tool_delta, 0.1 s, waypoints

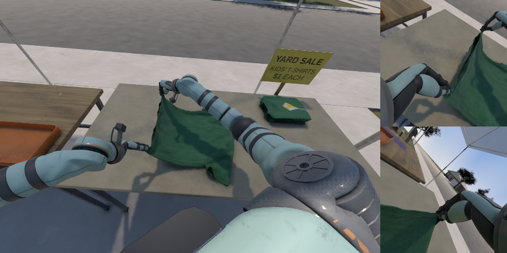R -119 457 599, -32 91 27, -70 -41 58, 0, tips 12 41 103, 19 41 105, 3 39 105. L -139 455 272, 78 57 28, 61 -57 -55, 0, tips 11 -36 104, 18 -39 104, 3 -42 107. Base. Head -32 45. Camera 584, 4 77 64, 100 -6 0

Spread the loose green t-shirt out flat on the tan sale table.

R510504521495499501500t507532478i494473483m501487492 L487480497502500493500t508464477i496523485m502517490 B500500500 E505499
